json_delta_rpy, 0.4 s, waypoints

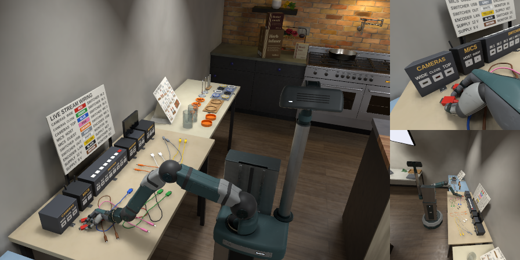R 177 -736 863, 63 -58 -52, -67 -74 1, 8, tips 15 30 125, 15 63 126, 6 43 74. Base. Camera 1106 110 2043, -84 -27 -48, -32 95 3

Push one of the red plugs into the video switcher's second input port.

{"arm": {"position": {"x": 0.0, "y": 0.0, "z": -0.1}, "grip": 0.00, "thumb": {"thumb_x": 3.1, "thumb_y": 28.3, "thumb_z": -11.5}, "index": {"index_x": 5.5, "index_y": -28.1, "index_z": -12.6}, "middle": {"middle_x": 0.0, "middle_y": 0.2, "middle_z": -5.0}}, "base": {"forward": 0.1, "left": 0.0, "turn_left": 0.0}}
